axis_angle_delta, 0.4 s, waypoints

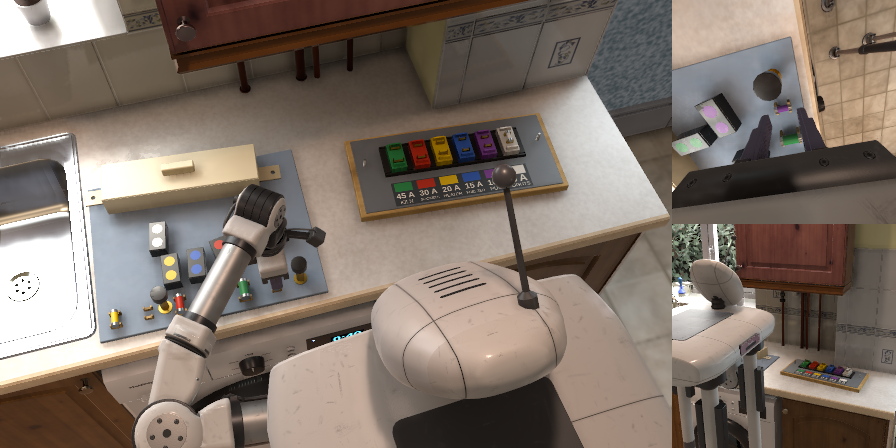R 552 140 68, 0 -1 -100, -100 8 0, 36. Base. Camera -58 200 1252, 49 -14 -86, -30 -95 -1

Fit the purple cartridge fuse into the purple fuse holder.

position: 0.2 0.2 -3.7; rotation: 0.07 -0.34 0.94 0.9
base: 0.0 0.0 0.0
